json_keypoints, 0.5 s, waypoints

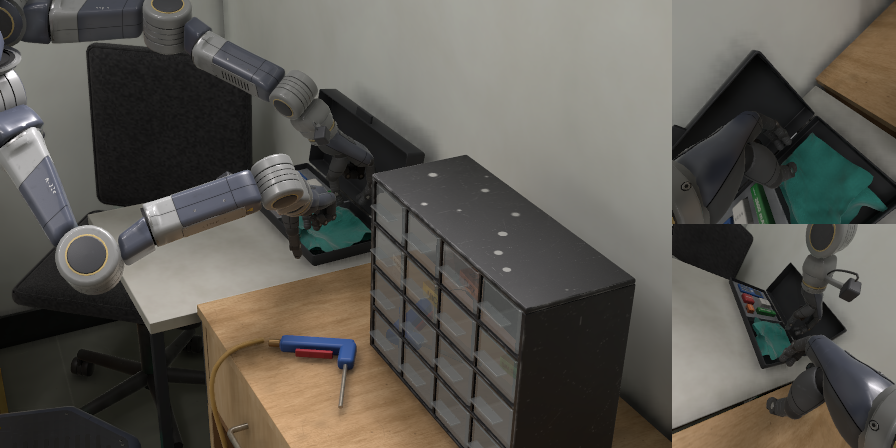R 573 -207 78, 11 18 -98, 48 85 21, 59, tips 15 10 124, 24 84 126, 6 84 126, -10 40 66, -22 39 60. L 689 -34 55, -6 0 -100, -100 -8 6, 27, tips 15 -26 124, 24 -68 125, 6 -68 125, -10 -40 66, -21 -40 59. Base. Camera 314 -1838 996, 17 86 -48, 98 -19 0
{"right": {"points": [560.1, -228.9, 195.6, 553.7, -241.1, 70.0, 591.9, -173.7, 86.5], "thumb": [15.2, 9.5, 124.3], "index": [23.6, 83.6, 125.9], "middle": [6.4, 83.9, 125.8], "ring": [-9.9, 40.1, 66.3], "little": [-21.6, 38.8, 60.0]}, "left": {"points": [695.5, -34.3, 174.7, 665.4, -36.3, 56.2, 711.9, -32.7, 53.5], "thumb": [14.9, -26.4, 124.2], "index": [23.7, -67.9, 125.4], "middle": [6.5, -68.2, 124.9], "ring": [-9.9, -39.8, 66.3], "little": [-21.3, -39.5, 59.2]}, "base": [0.0, 0.0, 0.000]}

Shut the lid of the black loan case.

{"right": {"points": [560.1, -227.8, 196.1, 553.3, -240.5, 70.5, 591.8, -172.7, 86.8], "thumb": [15.2, 9.7, 124.4], "index": [23.5, 83.6, 125.8], "middle": [6.3, 84.0, 125.7], "ring": [-9.9, 40.1, 66.4], "little": [-21.4, 38.8, 60.1]}, "left": {"points": [639.3, 16.1, 211.9, 622.7, 14.9, 86.6, 700.8, 20.8, 101.5], "thumb": [15.0, -10.0, 124.1], "index": [23.6, -83.3, 125.4], "middle": [6.5, -83.7, 125.4], "ring": [-9.9, -39.8, 66.5], "little": [-20.6, -39.6, 58.4]}}
